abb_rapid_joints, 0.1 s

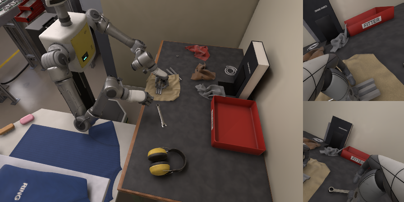R joints 21 29 -1 133 29 -88 32, 608 -274 1022, 31 26 -91, 94 2 33, 8, tips 17 34 123, 18 69 124, 7 47 80, -11 44 71. L joints 54 15 -53 101 20 -94 82, 657 -70 935, 2 -21 -98, -99 -11 0, 1, tips 18 -39 122, 19 -63 124, 7 -49 68, -11 -47 61. Torso joints 717. Base. Camera 775 -879 1820, -14 61 -78, 98 22 -1
T_ROB_R: MoveAbsJ [20.6,28.5,-1.0,133.4,29.2,-88.4,32.3], vmax, fine, tool0;
T_ROB_R: g_MoveTo 7.8;
T_ROB_R: Set_thumb [16.9,33.6,122.6];
T_ROB_R: Set_index [18.0,68.7,123.8];
T_ROB_R: Set_middle [6.6,46.6,80.2];
T_ROB_R: Set_ring [-10.7,43.5,70.9];
T_ROB_L: MoveAbsJ [53.7,15.2,-53.4,100.9,20.2,-93.8,82.3], vmax, fine, tool0;
T_ROB_L: g_MoveTo 0.9;
T_ROB_L: Set_thumb [17.8,-38.8,121.7];
T_ROB_L: Set_index [18.8,-62.8,123.9];
T_ROB_L: Set_middle [6.8,-48.9,68.0];
T_ROB_L: Set_ring [-11.0,-46.7,60.5];
Set_torso [716.7];
Set_base [0.0,0.0,0.0];

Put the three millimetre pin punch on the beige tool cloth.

T_ROB_R: g_MoveTo 8.0;
T_ROB_R: Set_thumb [16.8,33.5,122.5];
T_ROB_R: Set_index [17.8,68.5,123.6];
T_ROB_R: Set_middle [6.2,47.4,80.1];
T_ROB_R: Set_ring [-10.7,43.7,70.8];
T_ROB_L: MoveAbsJ [53.7,15.2,-53.5,100.8,20.1,-93.7,82.3], vmax, fine, tool0;
T_ROB_L: g_MoveTo 8.5;
T_ROB_L: Set_thumb [16.8,-32.3,122.7];
T_ROB_L: Set_index [17.8,-67.7,123.9];
T_ROB_L: Set_middle [6.8,-48.4,71.0];
T_ROB_L: Set_ring [-11.0,-45.7,63.5];
Set_base [0.2,-0.2,0.0];
